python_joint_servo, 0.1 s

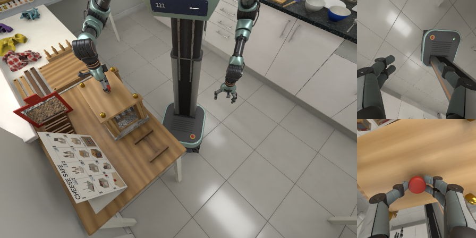R joints -15 41 126 40 -102 167, 333 -344 1053, 1 0 -100, -80 -59 -1, 29, tips 0 -23 145, 12 22 146, -12 23 146. L joints -48 12 108 9 -60 94, 115 289 829, 0 0 -100, 1 -100 0, 90, tips 0 54 145, 12 -53 147, -12 -53 147. Torso joints 932. Base. Camera 840 152 1734, -50 -12 -86, -20 98 -2
right.servo_j([-0.264, 0.723, 2.201, 0.706, -1.781, 2.915])
right.gripper.move(0.029)
right.move_thumb(0.000, -0.023, 0.145)
right.move_index(0.012, 0.022, 0.146)
right.move_middle(-0.012, 0.023, 0.146)
left.servo_j([-0.835, 0.208, 1.880, 0.165, -1.040, 1.647])
left.gripper.move(0.090)
left.move_thumb(0.000, 0.054, 0.145)
left.move_index(0.012, -0.053, 0.147)
left.move_middle(-0.012, -0.053, 0.147)
torso.move(0.932)
base.move(0.000, 0.000, 0.000)

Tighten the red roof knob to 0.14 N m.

right.servo_j([-0.266, 0.731, 2.206, 0.714, -1.779, 2.826])
right.gripper.move(0.028)
right.move_thumb(0.000, -0.024, 0.145)
right.move_index(0.012, 0.023, 0.146)
right.move_middle(-0.012, 0.024, 0.146)
left.move_thumb(0.000, 0.054, 0.146)
left.move_index(0.012, -0.052, 0.147)
